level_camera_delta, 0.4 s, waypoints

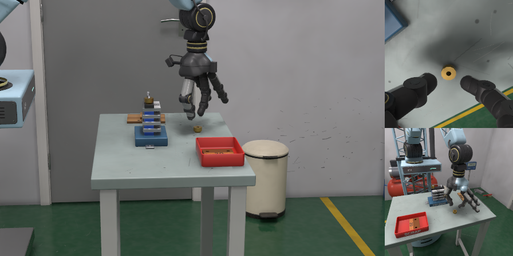R 18 466 1848, 0 100 0, 52 0 86, 31, tips 0 -28 176, 30 124 157, 0 26 179, -30 125 157. Camera 533, 0 27 96, 100 -1 0

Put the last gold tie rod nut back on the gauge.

R505520495500500500508t500496500i500500500m500504499r500500500
